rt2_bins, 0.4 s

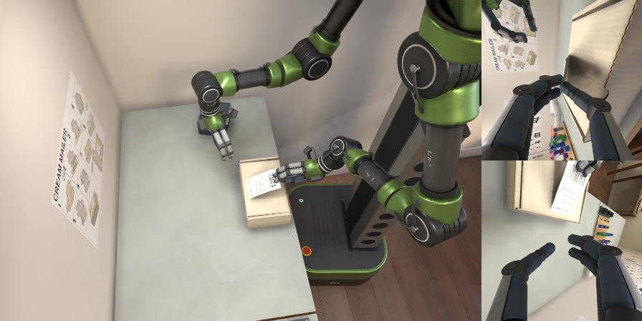R 506 62 183, -30 61 -73, -33 65 68, 19, tips 0 -19 146, 12 18 147, -12 17 146. L 330 121 125, 96 11 -27, -27 -3 -96, 0, tips 0 6 146, 12 -6 146, -12 -7 146. Base. Camera 441 736 1180, 1 -55 -84, -100 0 -1

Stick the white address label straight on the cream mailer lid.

0 104 146 113 127 128 103 215 128 128 128 128 128 128 128 128 128 127 128 118 123 179 127 255 128 128 128 128 128 128 128 128 128 128 128 128
